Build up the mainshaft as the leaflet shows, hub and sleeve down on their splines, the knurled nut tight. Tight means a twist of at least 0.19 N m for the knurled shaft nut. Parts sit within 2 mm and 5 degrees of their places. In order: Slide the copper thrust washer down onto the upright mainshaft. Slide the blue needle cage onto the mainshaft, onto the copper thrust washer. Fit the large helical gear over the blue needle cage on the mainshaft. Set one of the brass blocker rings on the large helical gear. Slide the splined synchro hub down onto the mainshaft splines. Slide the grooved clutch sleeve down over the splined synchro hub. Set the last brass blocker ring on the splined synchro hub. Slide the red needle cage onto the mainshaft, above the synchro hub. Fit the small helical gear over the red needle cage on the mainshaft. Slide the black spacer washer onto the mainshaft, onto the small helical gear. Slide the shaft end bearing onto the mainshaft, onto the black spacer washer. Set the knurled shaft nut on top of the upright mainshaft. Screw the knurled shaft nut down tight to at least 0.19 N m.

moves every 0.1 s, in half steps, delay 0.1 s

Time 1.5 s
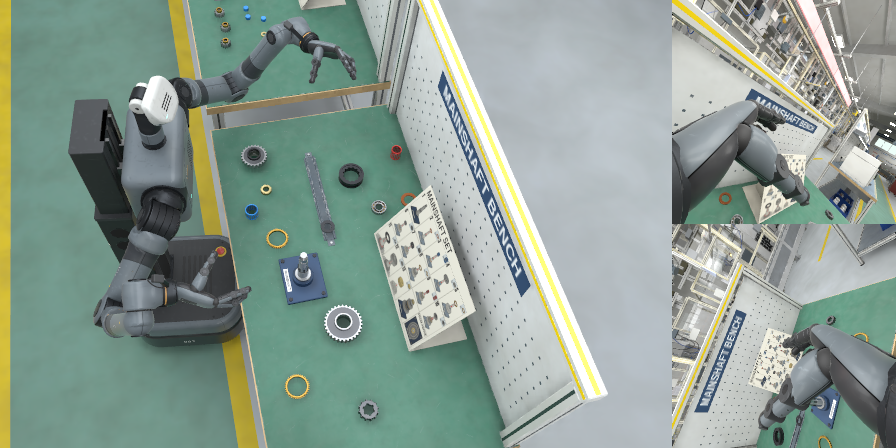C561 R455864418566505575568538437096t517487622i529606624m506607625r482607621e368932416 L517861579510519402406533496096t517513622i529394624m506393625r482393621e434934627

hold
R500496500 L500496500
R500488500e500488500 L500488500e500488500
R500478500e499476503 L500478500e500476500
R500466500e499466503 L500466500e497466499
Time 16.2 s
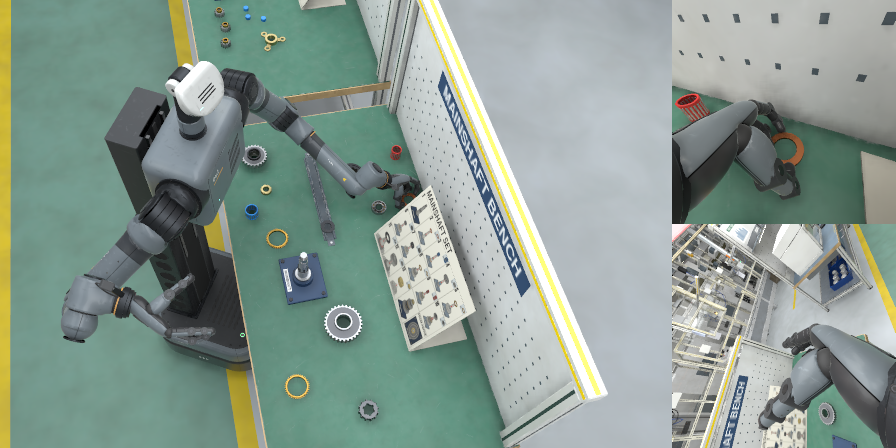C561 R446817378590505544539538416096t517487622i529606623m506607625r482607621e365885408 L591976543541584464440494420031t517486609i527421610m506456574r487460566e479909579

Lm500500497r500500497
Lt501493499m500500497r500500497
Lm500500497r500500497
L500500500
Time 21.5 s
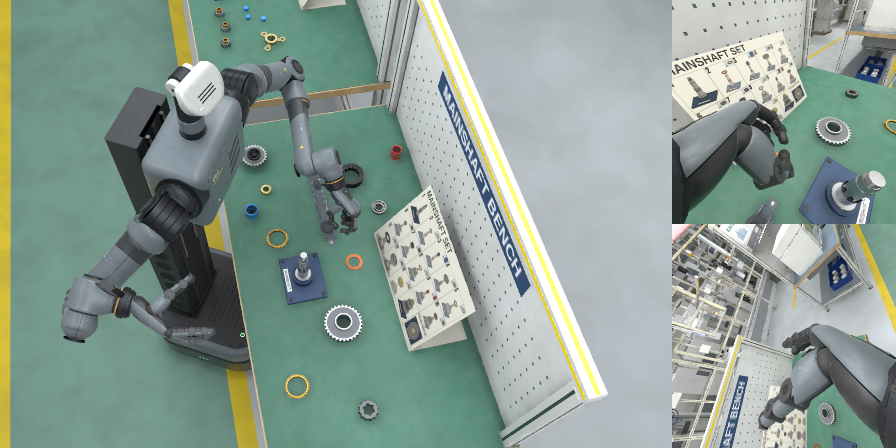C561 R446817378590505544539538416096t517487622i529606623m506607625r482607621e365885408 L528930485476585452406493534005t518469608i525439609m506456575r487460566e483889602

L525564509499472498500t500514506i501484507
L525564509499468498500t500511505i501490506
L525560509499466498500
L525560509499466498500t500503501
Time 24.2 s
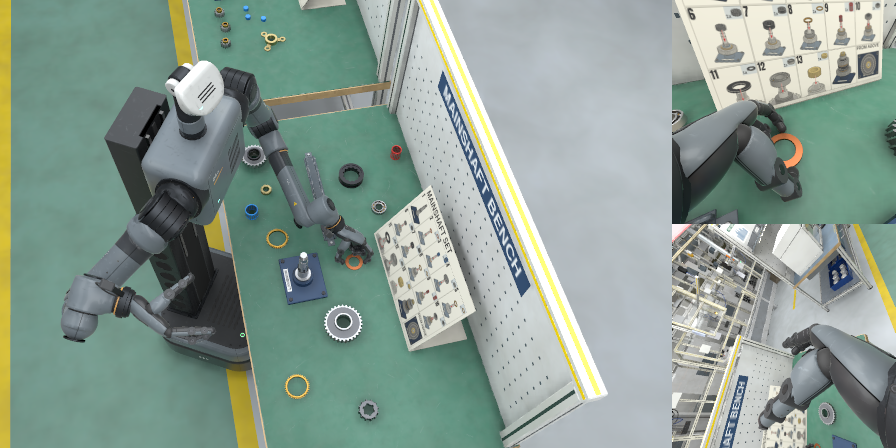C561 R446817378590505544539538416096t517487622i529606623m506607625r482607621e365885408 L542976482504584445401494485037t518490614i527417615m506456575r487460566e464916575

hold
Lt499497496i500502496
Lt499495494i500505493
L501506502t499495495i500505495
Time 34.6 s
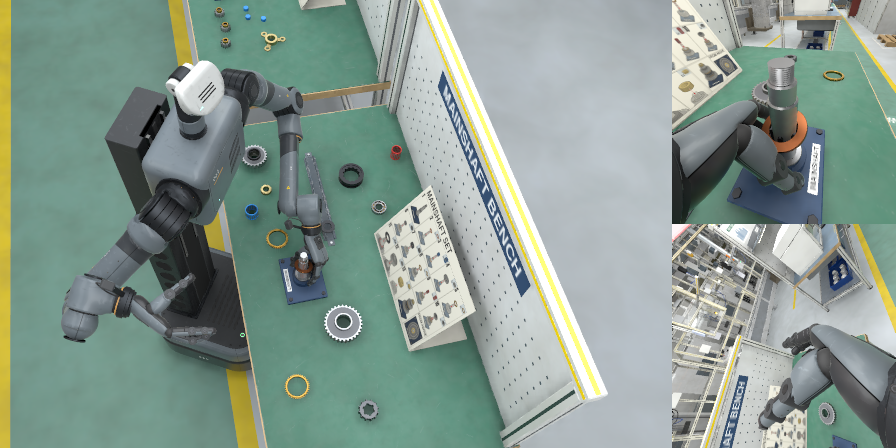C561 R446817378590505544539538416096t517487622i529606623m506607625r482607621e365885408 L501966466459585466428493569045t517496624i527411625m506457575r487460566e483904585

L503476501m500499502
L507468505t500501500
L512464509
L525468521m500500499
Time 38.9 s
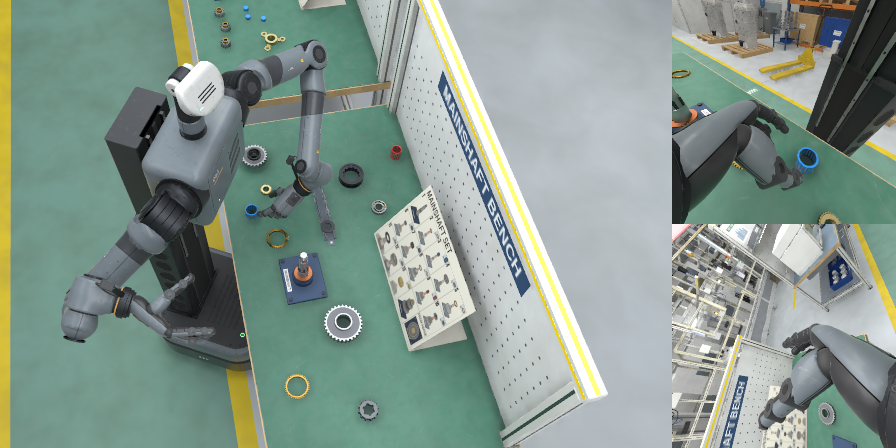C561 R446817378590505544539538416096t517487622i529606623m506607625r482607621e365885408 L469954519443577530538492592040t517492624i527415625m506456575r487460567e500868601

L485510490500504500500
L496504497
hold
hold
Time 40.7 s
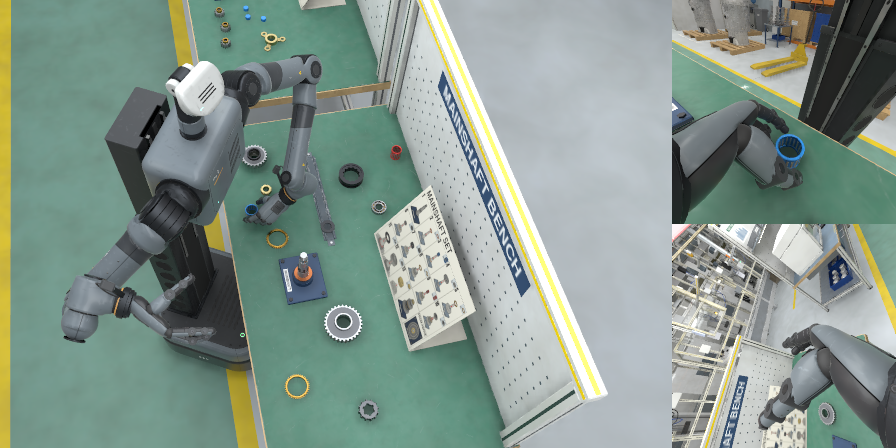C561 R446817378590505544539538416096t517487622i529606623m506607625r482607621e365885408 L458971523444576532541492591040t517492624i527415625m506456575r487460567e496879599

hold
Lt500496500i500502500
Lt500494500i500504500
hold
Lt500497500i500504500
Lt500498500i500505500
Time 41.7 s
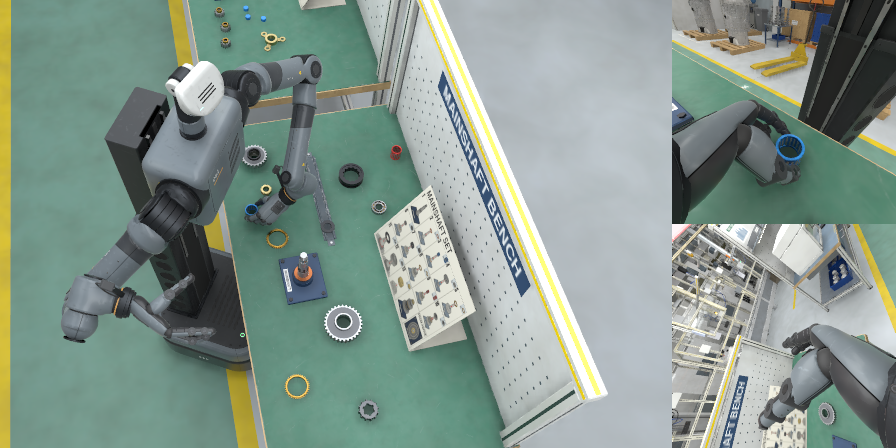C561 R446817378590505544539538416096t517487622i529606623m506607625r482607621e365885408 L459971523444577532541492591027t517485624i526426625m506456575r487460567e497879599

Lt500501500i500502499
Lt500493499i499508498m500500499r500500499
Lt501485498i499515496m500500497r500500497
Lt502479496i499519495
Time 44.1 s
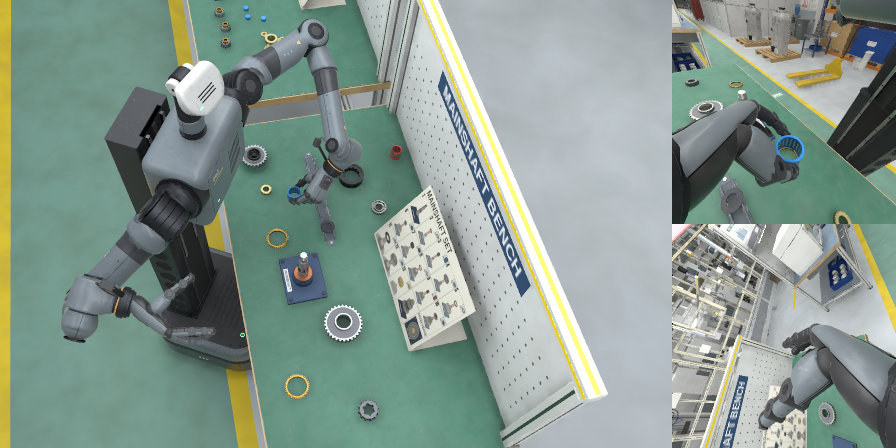C561 R446817378590505544539538416096t517487622i529606623m506607625r482607621e365885408 L496928514437577514513492599023t516482623i526429625m506455563r486457556e500852605

L560476440500474500500
L557480433500474500500
L548486426500474500500
L538492420500476500500
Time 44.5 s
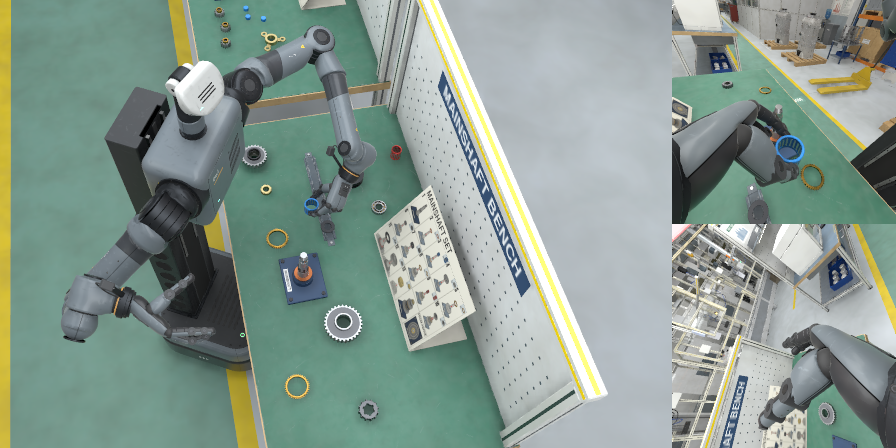C561 R446817378590505544539538416096t517487622i529606623m506607625r482607621e365885408 L509922500435576502493492599023t516482623i526429625m506455563r486457556e505854600

L526496415500478500500e533512457
L519500414501478497500
L512502414501482497500
L500504418499486498500
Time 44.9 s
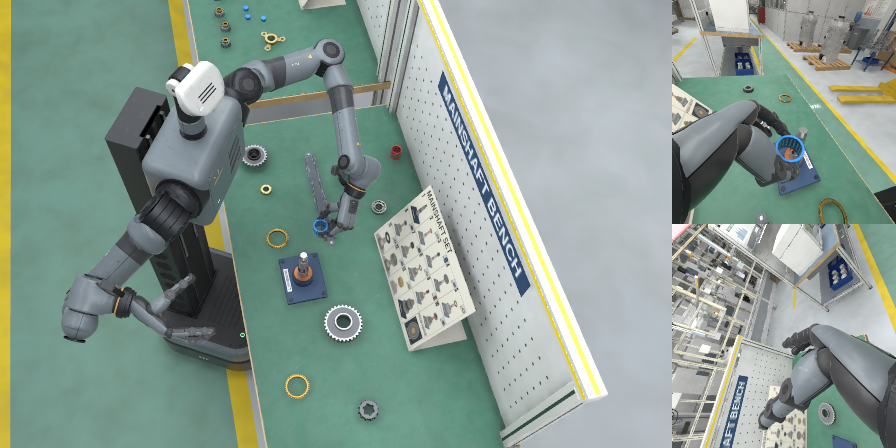C561 R446817378590505544539538416096t517487622i529606623m506607625r482607621e365885408 L515922481436576492477491597023t516482623i526429625m506455563r486457556e512857591

L497504436499488498500
L493504458
L496502480
hold
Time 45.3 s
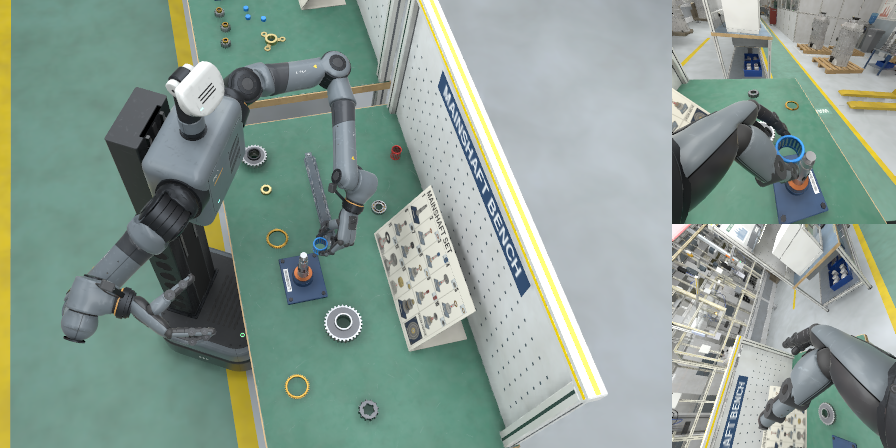C561 R446817378590505544539538416096t517487622i529606623m506607625r482607621e365885408 L515922468437577488471492595023t516482623i526429625m506455563r486457556e517860582

Lt505479496
hold
L499500503500498500500
hold
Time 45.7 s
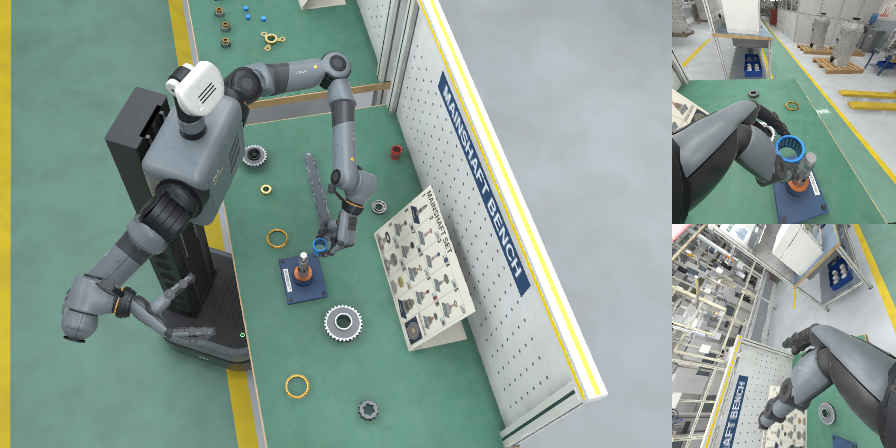C561 R446817378590505544539538416096t517487622i529606623m506607625r482607621e365885408 L515922468437577487471492595023t517482623i526429625m506455563r486457556e517860581

L500500500
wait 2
L482500496
L464500492
L456498490502500499500e504488495
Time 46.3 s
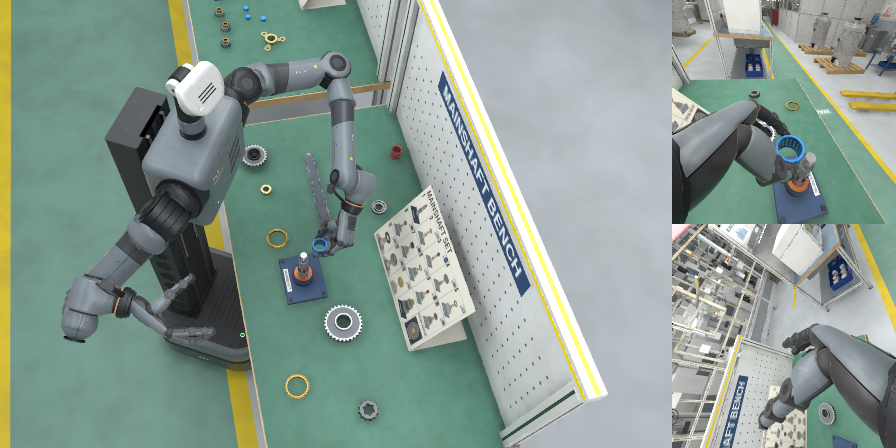C561 R446817378590505544539538416096t517487622i529606623m506607625r482607621e365885408 L514922468437577487470492595023t517482623i526429625m506455563r486457556e517860582

L457500492e505488493
L466508491
L477520495
L487532498
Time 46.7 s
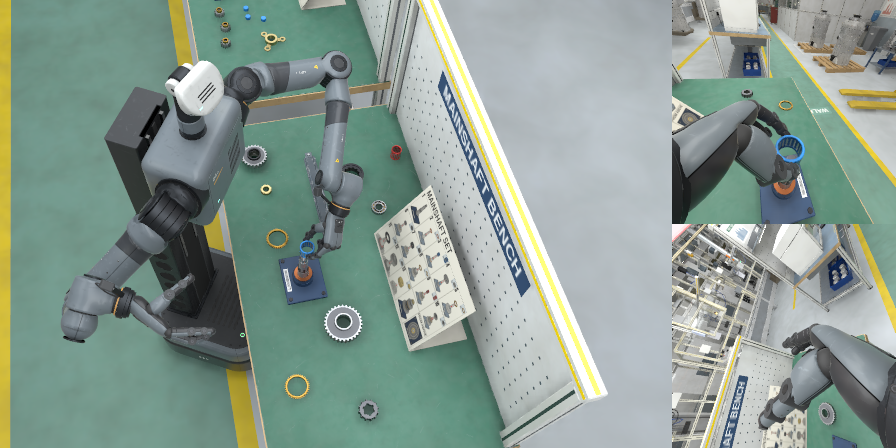C561 R446817378590505544539538416096t517487622i529606623m506607625r482607621e365885408 L505923466438577487470491595023t517482623i526429625m506455563r486457556e518858581

L496544500
L498552501
L500554500
L500556500
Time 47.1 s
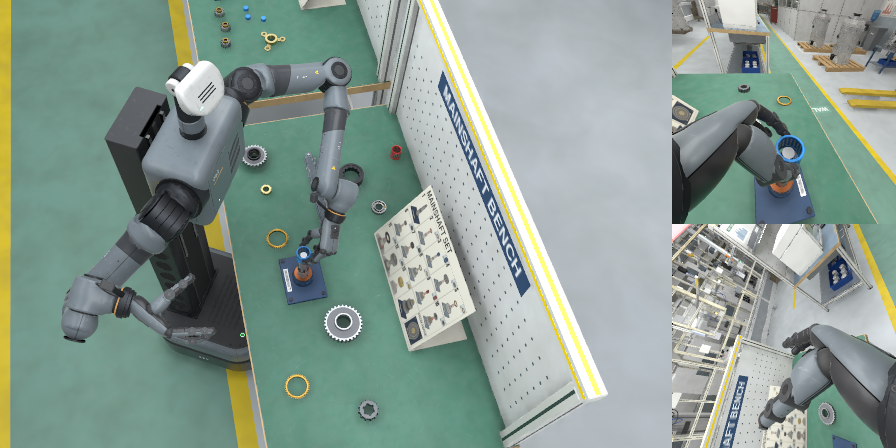C561 R446817378590505544539538416096t517487622i529606623m506607625r482607621e365885408 L503932465437577488470491595023t517482623i526429625m506455563r486457556e518863579

L500552500
L500538500
L501528502e501508493
L500522500
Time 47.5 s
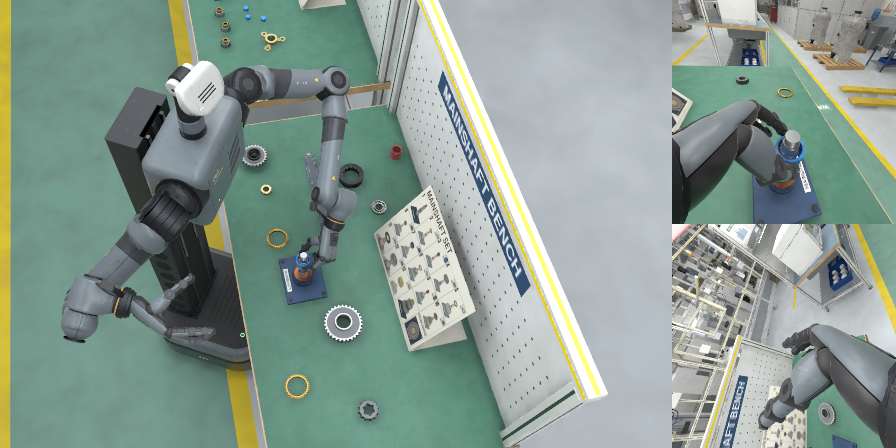C561 R446817378590505544539538416096t517487622i529606623m506607625r482607621e365885408 L503943465437577488470491595023t517482623i526429625m506455563r486457556e517870577

L500520500
L500520500
L500520500
L500522500
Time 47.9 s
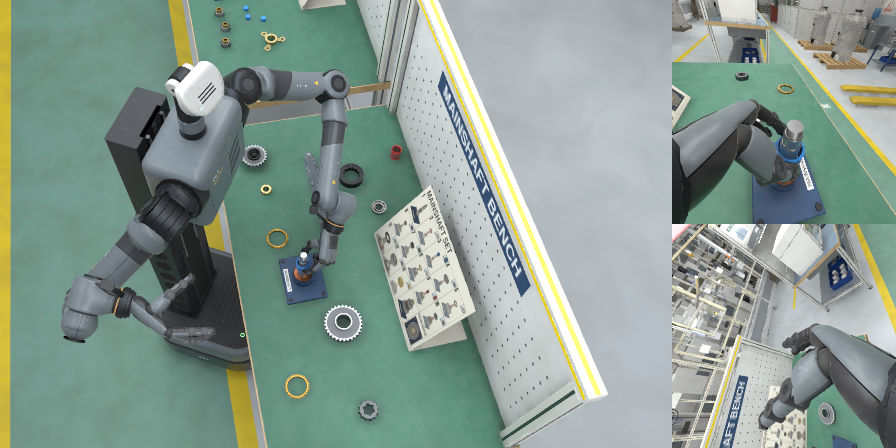C561 R446817378590505544539538416096t517487622i529606623m506607625r482607621e365885408 L503948465437577487470491595023t517482623i526429625m506455563r486457556e517872575

L500524500
L500528500
L498532501
L498528501
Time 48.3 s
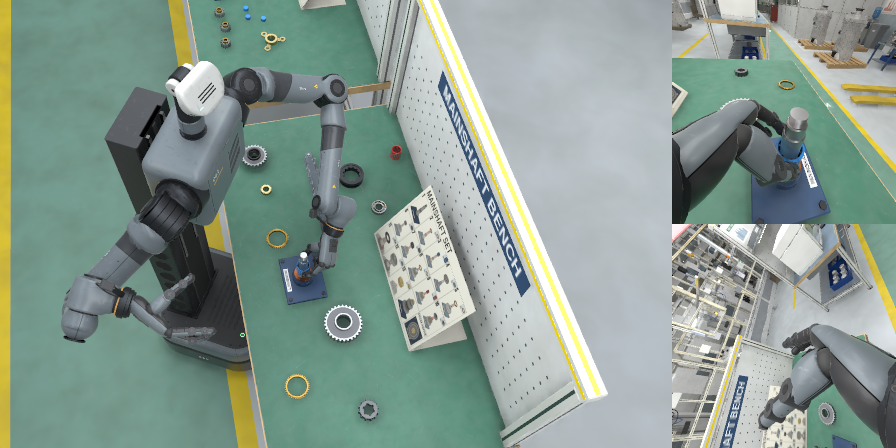C561 R446817378590505544539538416096t517487622i529606623m506607625r482607621e365885408 L503954465437577488470491595023t517482623i526429625m506455563r486457556e516875574

L500520500
L500510500
hold
hold
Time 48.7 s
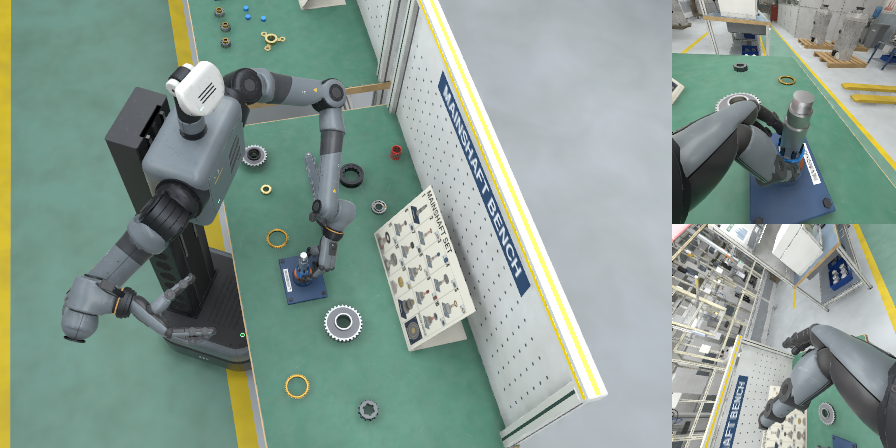C561 R446817378590505544539538416096t517487622i529606623m506607625r482607621e365885408 L503958465437577488470491595023t517482623i526429625m506455563r486457556e515878573

Lt502489499i499510498
Lt500501500i500501500
Li500499500
Lt500501500i500499500
Lt500501500i500498500
Lt500502500i500498500
Lt501507500i501491500m500501504r500501504
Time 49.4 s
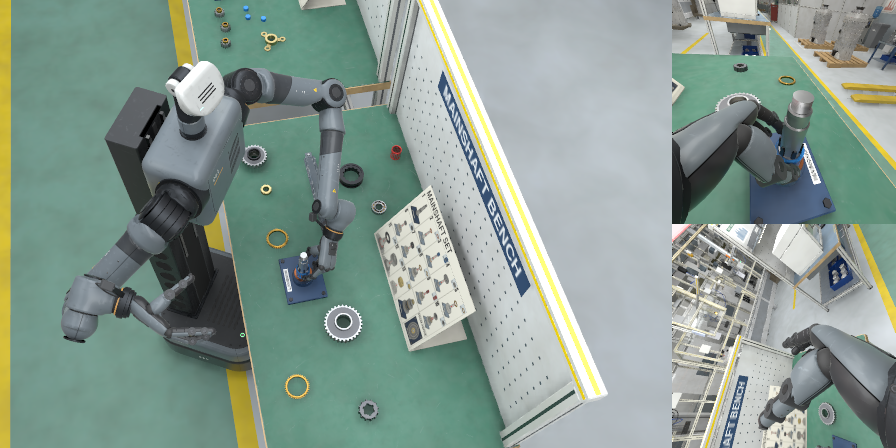C561 R446817378590505544539538416096t517487622i529606623m506607625r482607621e365885408 L503958465438577488470491595027t516485624i526427625m506455563r486457556e515878573

Lt501506500m500501507r500501505
Lt500502500m500501507r500501505
Lm500500506r500501505
L501494502m500500504r500501505
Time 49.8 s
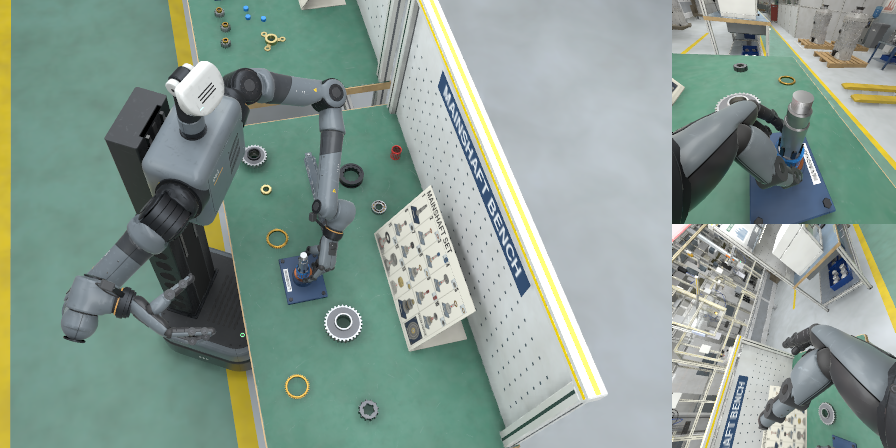C561 R446817378590505544539538416096t517487622i529606623m506607625r482607621e365885408 L503958465438577488470491595036t517490624i527418625m506457570r487458561e515878573

L503484501m500500503r500501504
L507472501
L513464502
L524464503
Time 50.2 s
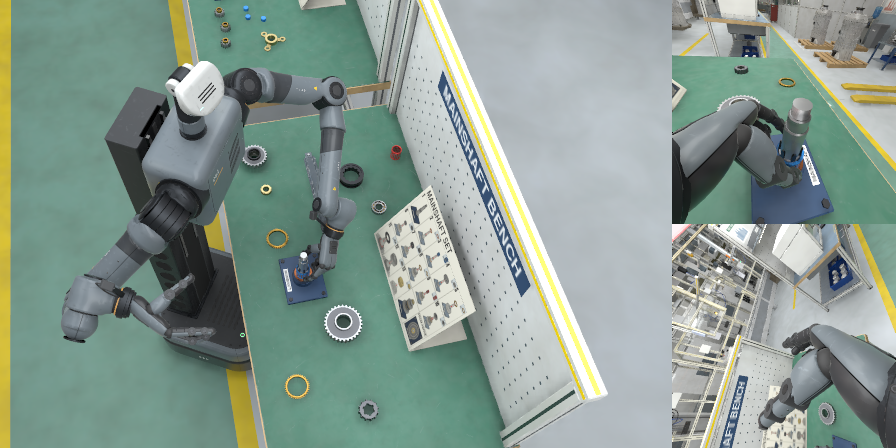C561 R446817378590505544539538416096t517487622i529606623m506607625r482607621e365885408 L504955466438577487470491595035t517489624i527418625m506457574r487460566e515876574

L540472506
L545482507e504488500
L538490507e504492498
L523496504e503498496
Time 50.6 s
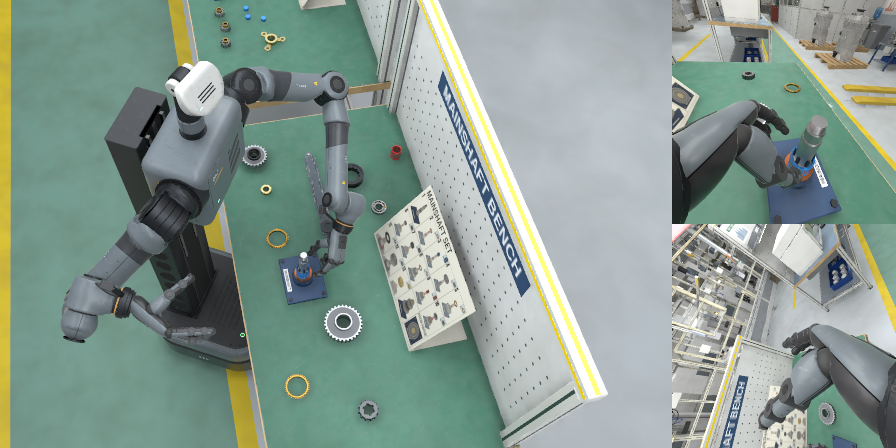C561 R446817378590505544539538416096t517487622i529606623m506607625r482607621e365885408 L511949467438577487470491595035t517489624i527418625m506457574r487460566e516872575

L508500502
hold
hold
hold
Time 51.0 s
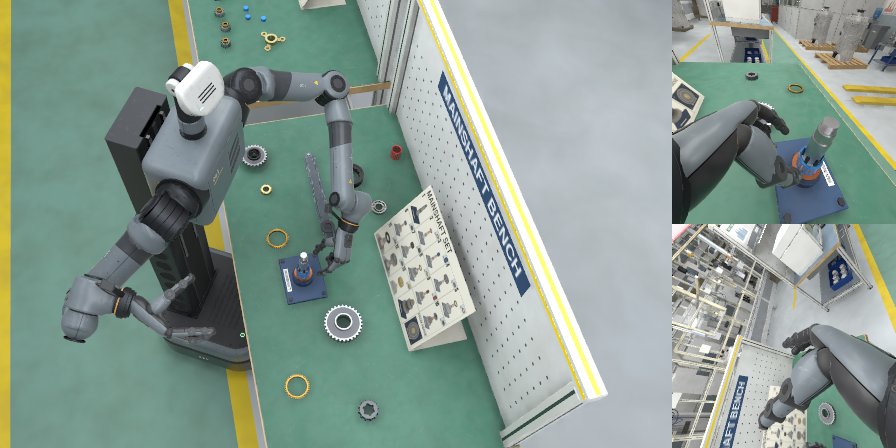C561 R446817378590505544539538416096t517487622i529606623m506607625r482607621e365885408 L514948467438577487470491595035t517489624i527418625m506457574r487460566e516872575

L506482503500494500500
L515460510500486500500
L523446517500478500500
L527442520500470500500
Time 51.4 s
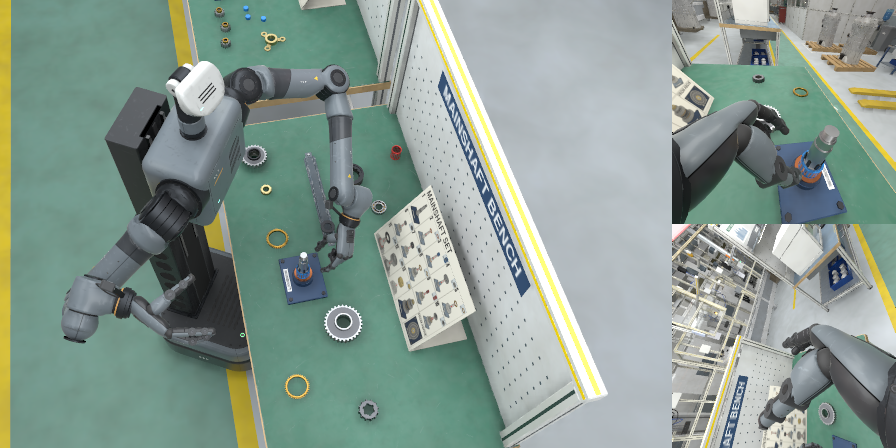C561 R446817378590505544539538416096t517487622i529606623m506607625r482607621e365885408 L517942469439577483463491593035t517489624i527418625m506457574r487460566e516869578

L529448520498464501500
L527458520498464501500
L526466518498464501500
L524472519498464501500
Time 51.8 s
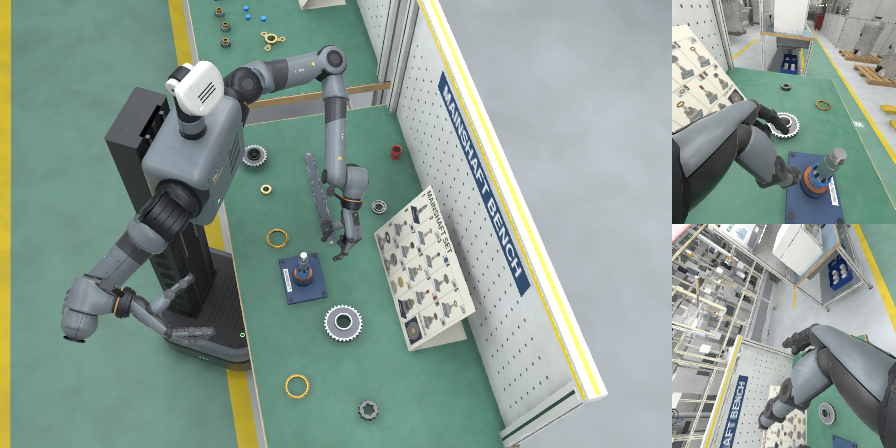C561 R446817378590505544539538416096t517487622i529606623m506607625r482607621e365885408 L523932472446577467440492580035t517489624i527418625m506457574r487460566e514859588

L524480519498462501500
L524486519498462501500
L524490519498462501500
L526496518498462501500
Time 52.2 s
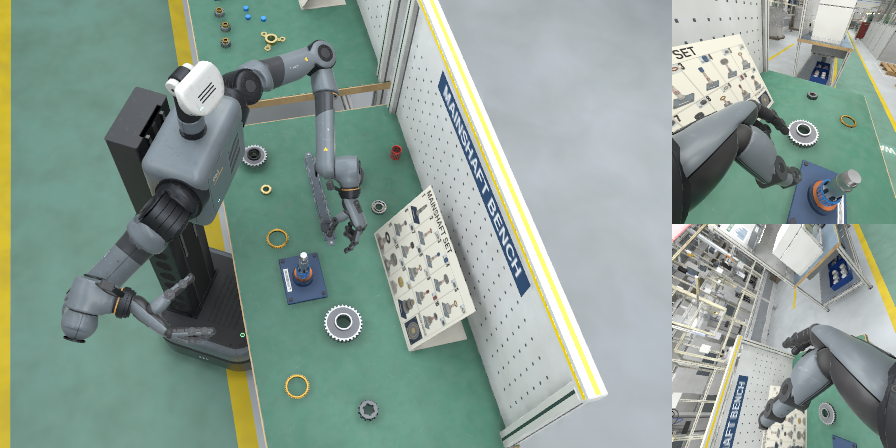C561 R446817378590505544539538416096t517487622i529606623m506607625r482607621e365885408 L529927476457576452420492560035t517489624i527418625m506457574r487460566e506864597

L525500516498462501500
L525502516498462501500
L525506516497462499500
L526512518497462499500
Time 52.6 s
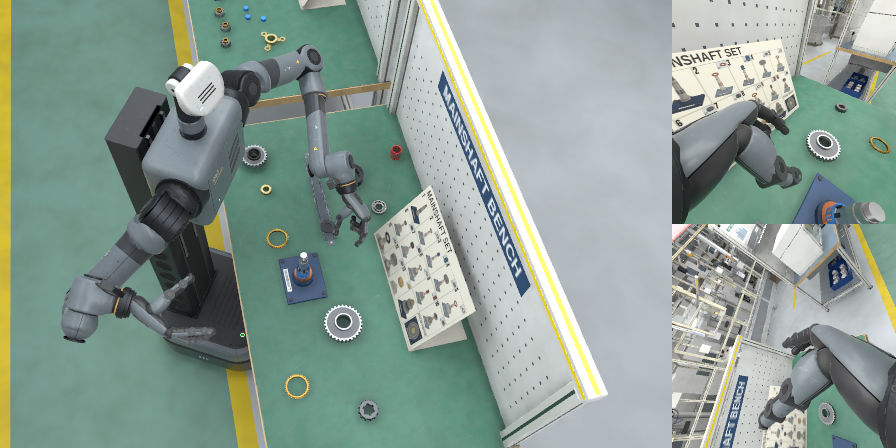C561 R446817378590505544539538416096t517487622i529606623m506607625r482607621e365885408 L535927480472575441407493535035t517489624i527418625m506457574r487460566e497874601

L526518518500462500500
L525524516500462500500e467548490
L527532517498464501500e467550486
L527538517498466501500e465552483
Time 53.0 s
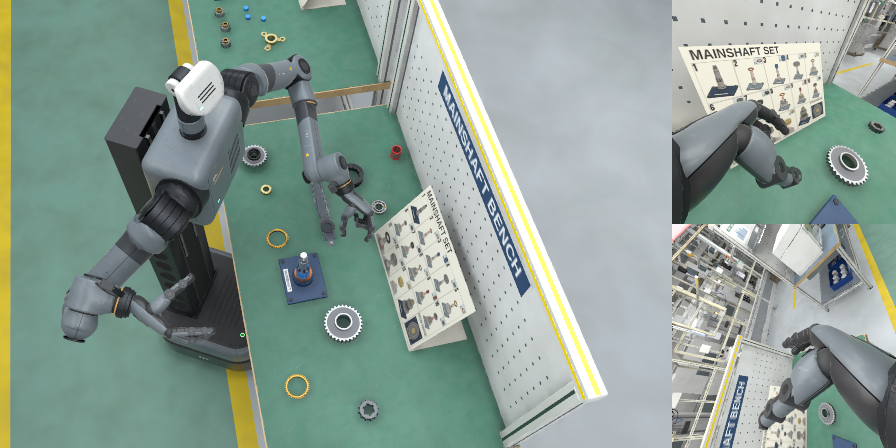C561 R446817378590505544539538416096t517487622i529606623m506607625r482607621e365885408 L541931483489575434401493508035t517489624i527418625m506457574r487460566e488885601

L522538515500472500500e469544481
L517534511500480500500e477532483
L510520506500488500500e488518491
hold
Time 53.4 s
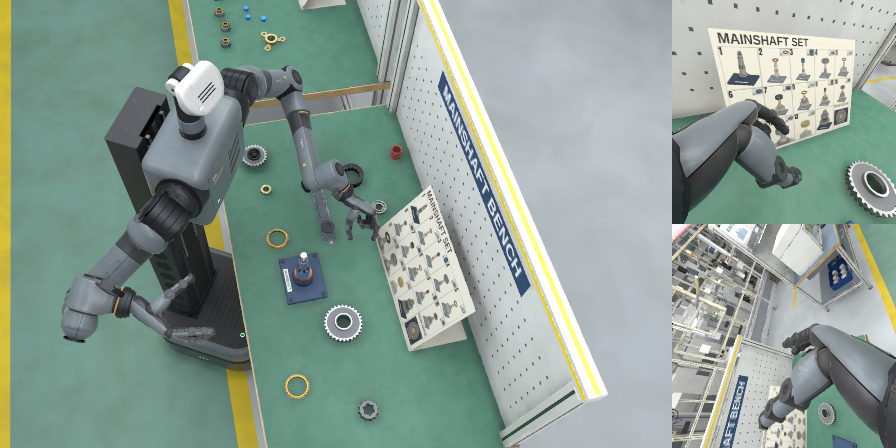C561 R446817378590505544539538416096t517487622i529606623m506607625r482607621e365885408 L546938486501574433401492489035t517489624i527418625m506457574r487460566e482894598

hold
L499500498
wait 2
R500504500 L500504500
R500516500e500516500 L500516500e498518501
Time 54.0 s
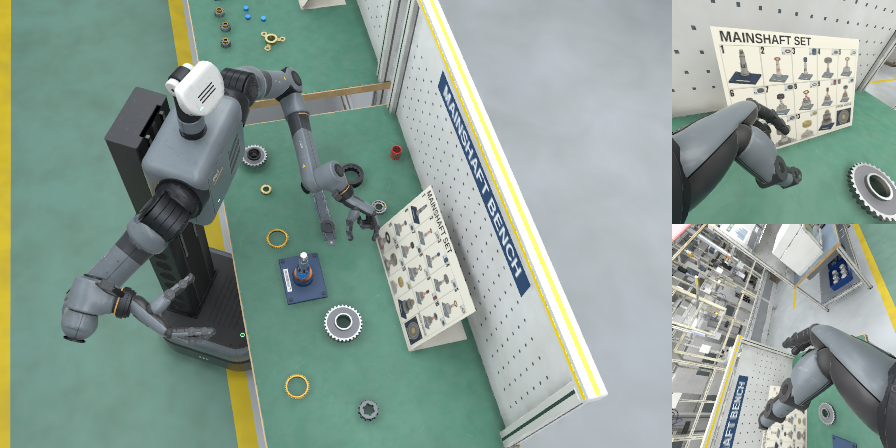C561 R446817378590505544539538416096t517487622i529606623m506607625r482607621e365885408 L546939486502574433401492488035t517489624i527418625m506457574r487460566e482895597

R500534500e500534500 L498534501e498534501
R500546500e501546502 L500546500e498544501
R500550500e500548504 L500550500e497544499
R500548500e500546504 L500548500e497544499
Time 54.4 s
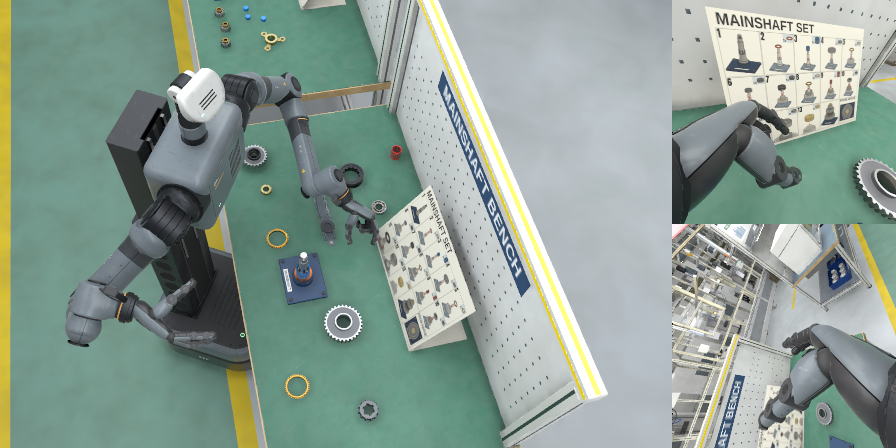C561 R446825378590505544539538416096t517487622i529606623m506607625r482607621e365892409 L546947486502574433401492488035t517489624i527418625m506457574r487460566e481902597

R500542500e500542500 L501542502e500542500
R500536500e500538496 L501538502e501540502
R500528500e498530492 L500530500e504536503
R500514500e498516492 Le504522503
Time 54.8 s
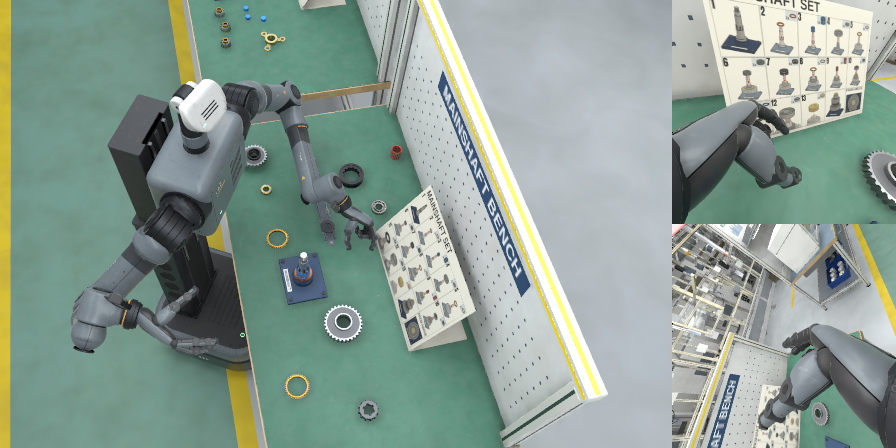C561 R446834378590505544539538416096t517487622i529606623m506607625r482607621e365902409 L546956486502574433401492488035t517489624i527418625m506457574r487460566e481911597

hold
hold
hold
L500502500
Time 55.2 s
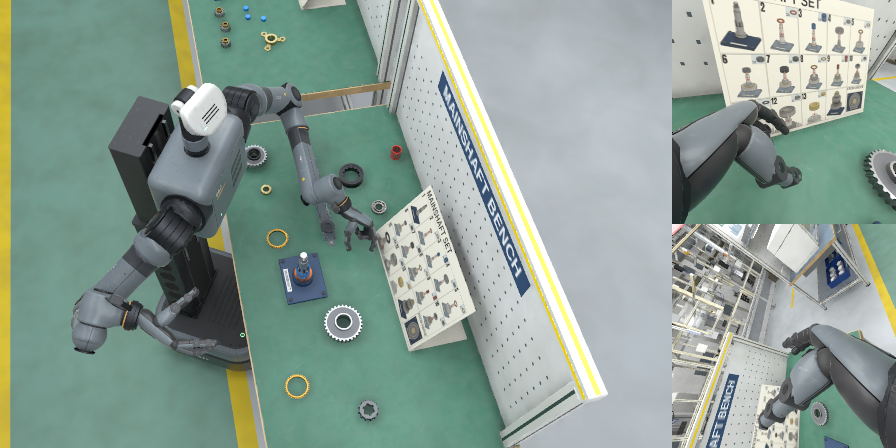C561 R446835378590505544539538416096t517487622i529606623m506607625r482607621e365903408 L546957486502574433401492488035t517489624i527418625m506457574r487460566e481914597

hold
Rm500495500r500499500
Rm500471496r502482501
Rm500447478r504452490
Ri500499500m500448461r505439462
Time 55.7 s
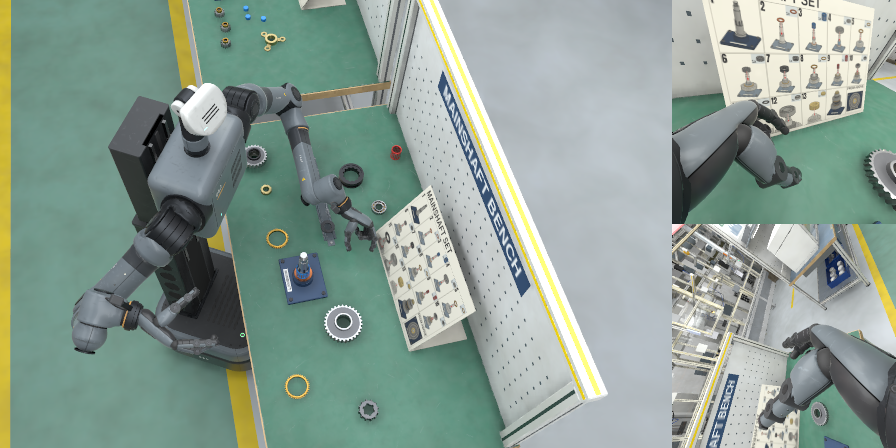C561 R446835378590505544539538416092t517487622i529606623m506586623r483594622e365904408 L546957486502574433401492488035t517489624i527418625m506457574r487460566e481914597

Rm500470457r503458451
Rm500490473r501484464
Rm500499490r500498482
Rm500499497r500500492
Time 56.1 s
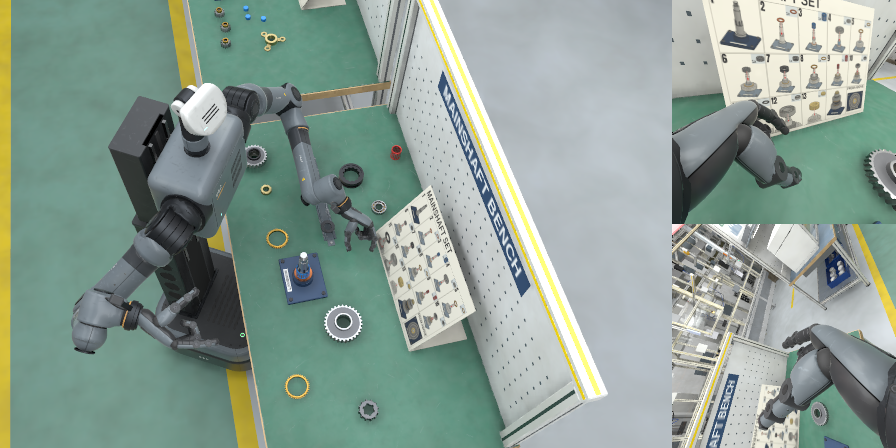C561 R446835378590505544539538416071t517487622i529605624m506544577r487541573e365904408 L546957486502574433401492488035t517489624i527418625m506457574r487460566e481914597

Rr500500495
R501500502502500499500
R508498502507498496500
R515496503512496493500
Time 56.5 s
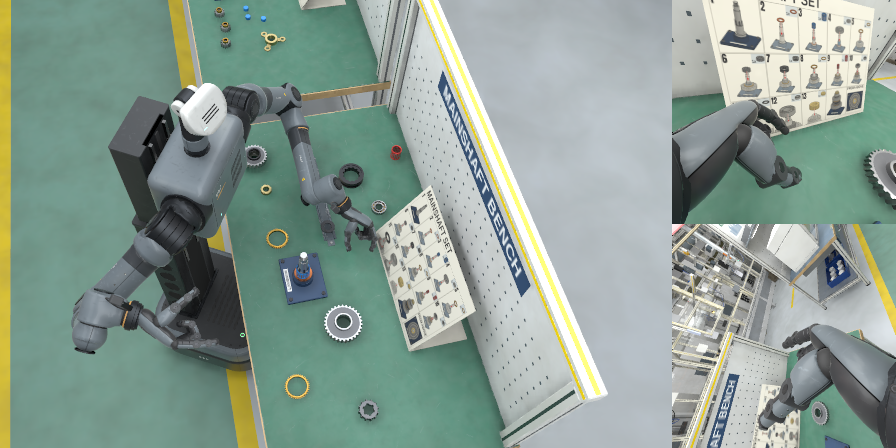C561 R446835378590504544539539417071t517487622i529605624m506544575r487540567e365904408 L546957486502574433401492488035t517489624i527418625m506457574r487460566e481914597

R523496504522494490500
R530496504531492485500e508504498
R537492505539490483500e509506495
R541492505547486481500e514508492
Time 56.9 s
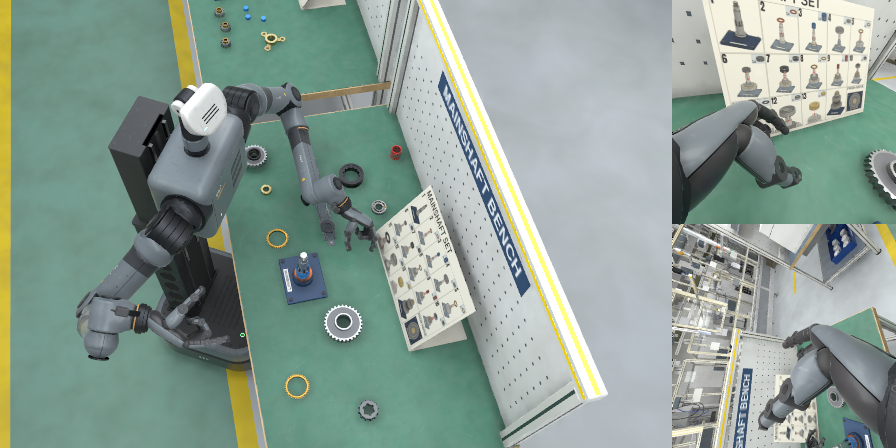C561 R452834379587487548547550428071t517487622i529605624m506543575r487540567e366905407 L546957486502574433401492488035t517489624i527418625m506457574r487460566e481914597

R549492505556484481500e516510491
R554492502567482481500e518512490
R558494502576480481500e522514490
R560498501584476483500e523516492
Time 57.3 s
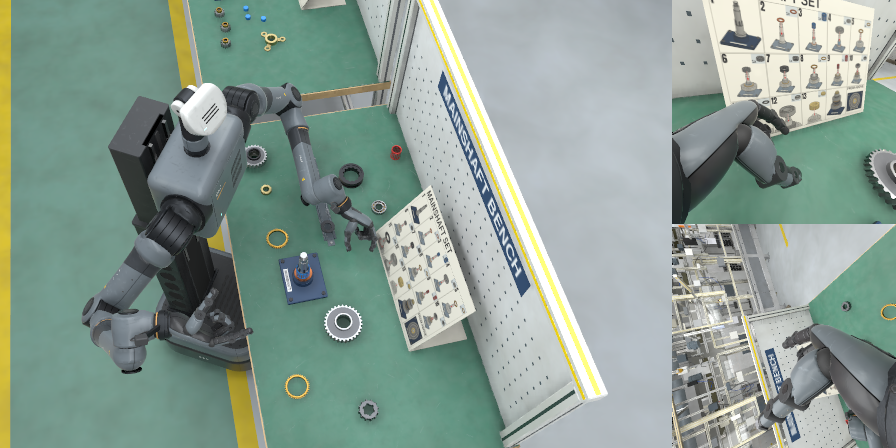C561 R463830380577454545563569463071t517487622i529605624m506543575r487540567e370906405 L546957486502574433401492488035t517489624i527418625m506457574r487460566e481914597

R564502499593472486500e525514491
R569510496600470491500e526516490
R577520494610466497500
R584532495616464503500
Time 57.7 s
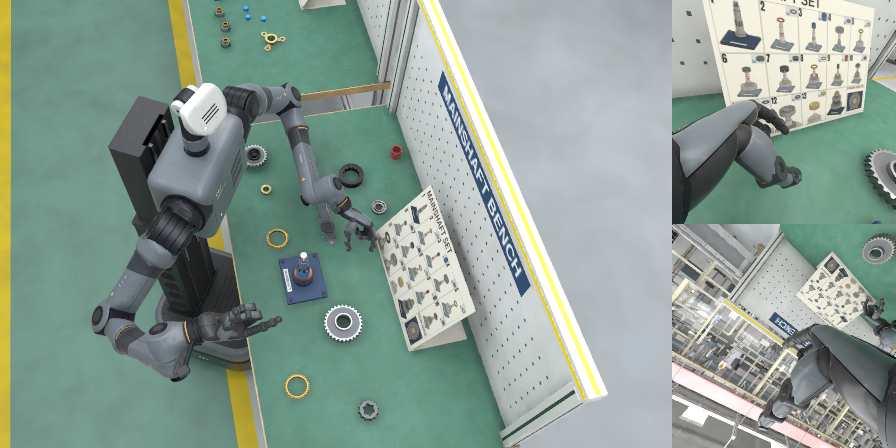C561 R477831379565425513569565531071t517487622i529605624m506543575r487540567e375910403 L546957486502574433401492488035t517489624i527418625m506457574r487460566e481914597

R589546499621460509500
R594562505626458513500
R598576517629456518500
R602590528630454525500e532516496
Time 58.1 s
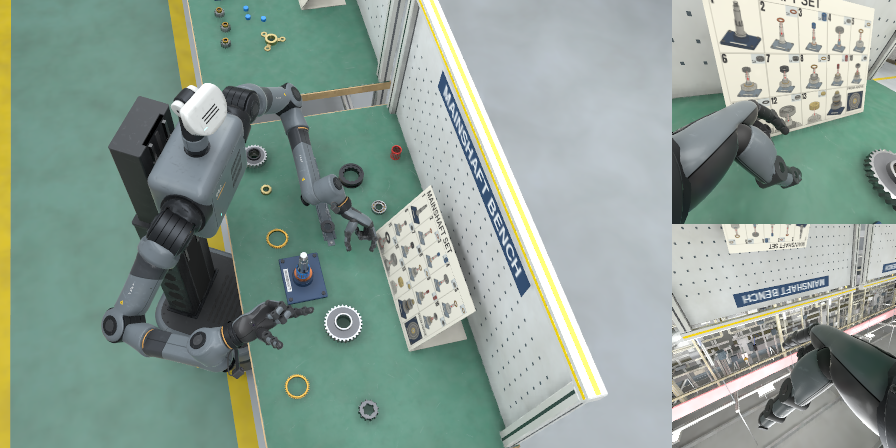C561 R498842377575442467546510588071t517487622i529605624m506543575r487540567e382913401 L546957486502574433401492488035t517489624i527418625m506457574r487460566e481914597

R603604542631456531500e532516496
R600616557629458536500e530516497
R594626572625462541500
R586634590623466545500
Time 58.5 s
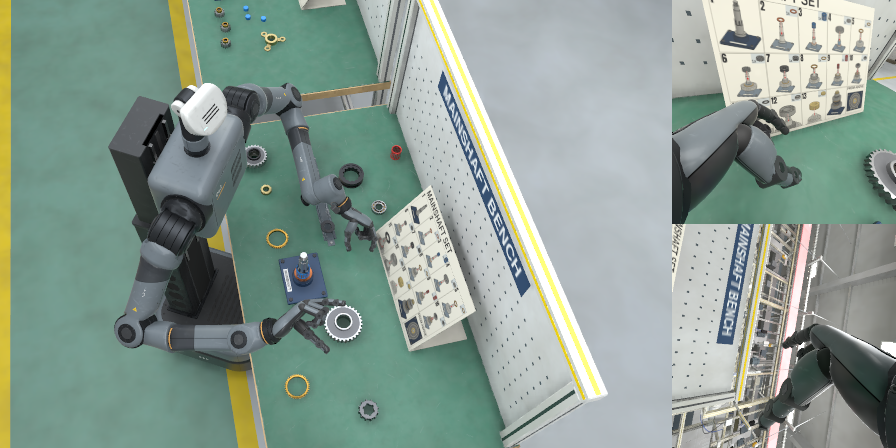C561 R521869388594502466526433569071t517487622i529605624m506543575r487540567e389917400 L546957486502574433401492488035t517489624i527418625m506457574r487460566e481914597

R573638608617468552500
R557640621610472556500
R540644622603480562500e527508499
R519634588586496565500e518502495
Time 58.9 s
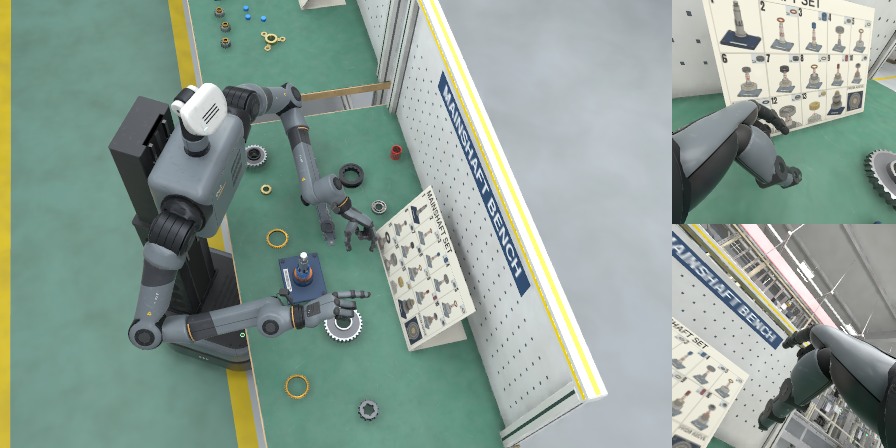C561 R535901413585552512551414504071t517487622i529605624m506543575r487540567e397921401 L546957486502574433401492488035t517489624i527418625m506457574r487460566e481914597

R499612523561516562500e508496493
R487592477542528557500e501494493
R480578463532530551500e498494492
R476570468528530546500e499496494
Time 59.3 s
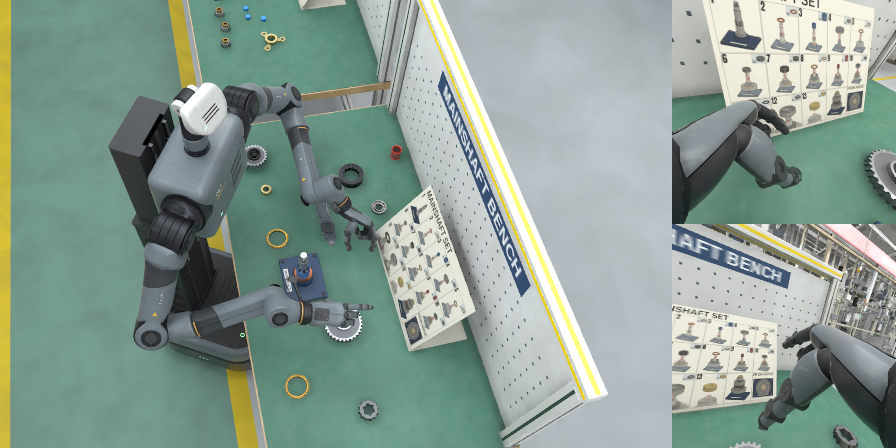C561 R534926418559574531580452463071t517487622i529605624m506543575r487540567e399921401 L546957486502574433401492488035t517489624i527418625m506457574r487460566e481914597

R472564474523528542500e500498496
R470556478520526537500e498498496
R469548481516524533500e499498498
R472538486513520527500e501498497
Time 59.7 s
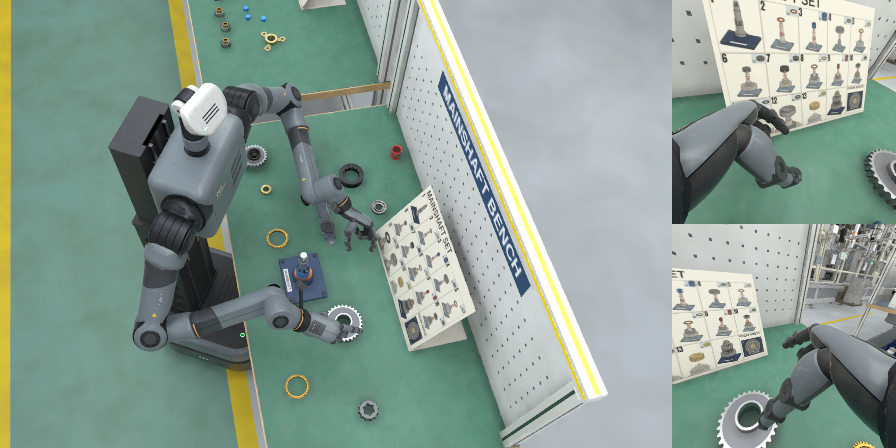C561 R527940413542584535579485441071t517487622i529605624m506543575r487540567e399921400 L546957486502574433401492488035t517489624i527418625m506457574r487460566e481914597

R475532488511516524500e501498497
R479526491508514518500e501498497
R485516494505510513500
R489510497502506508500
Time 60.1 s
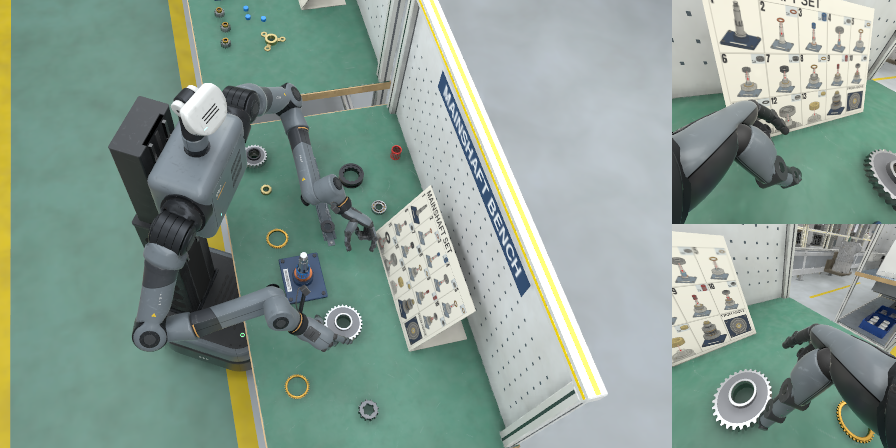C561 R521947410533587537572502431071t517487622i529605624m506543575r487540567e399920400 L546957486502574433401492488035t517489624i527418625m506457574r487460566e481914597

hold
R498502501501500502500
hold
hold
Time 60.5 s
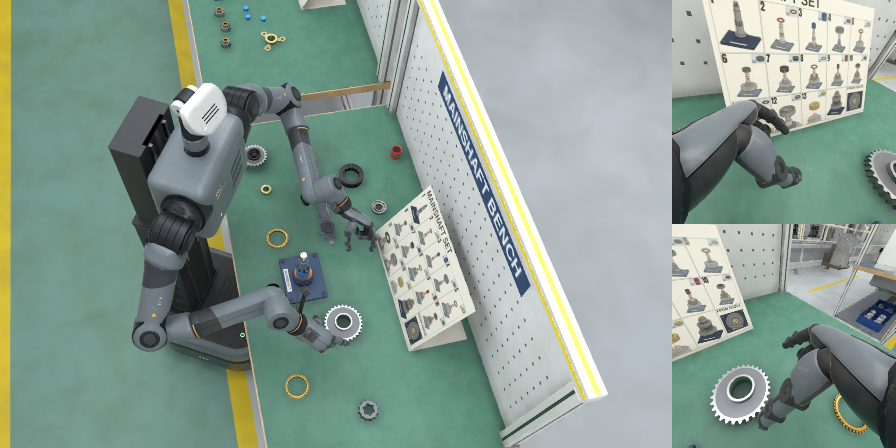C561 R520948410531587537571505430071t517487622i529605624m506543575r487540567e399920400 L546957486502574433401492488035t517489624i527418625m506457574r487460566e481914597

R500512500t500503501i499492502 L499496482504512498500t500504500i500496500
R500528500t500508502i499486502 L502490462507524496500t500507500i501493500
R500544500t500512502i499486501 L505490443509530495500
R502550499t500511501i500496500 L504494427510532497500e565484455
